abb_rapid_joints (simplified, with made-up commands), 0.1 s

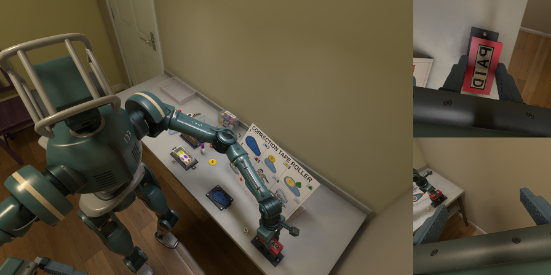R joints 12 84 39 128 -82 69 6, 398 -308 553, 83 38 -40, 49 -85 21, 110. L joints 72 24 -83 53 71 -64 -163, 652 192 99, 28 -7 -96, -24 -97 0, 43. Torso joints 470. Base. Camera 617 -203 1020, -39 56 -73, 82 57 0
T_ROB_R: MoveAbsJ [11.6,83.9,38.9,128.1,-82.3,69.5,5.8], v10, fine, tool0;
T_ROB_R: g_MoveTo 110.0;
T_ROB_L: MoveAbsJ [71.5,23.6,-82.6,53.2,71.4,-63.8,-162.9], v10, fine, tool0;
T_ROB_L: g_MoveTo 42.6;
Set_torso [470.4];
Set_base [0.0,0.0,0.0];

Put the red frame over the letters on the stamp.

T_ROB_L: MoveAbsJ [71.2,23.5,-82.6,53.3,71.2,-63.5,-162.7], v30, fine, tool0;
T_ROB_L: g_MoveTo 33.3;
Set_base [-0.1,-0.1,0.0];
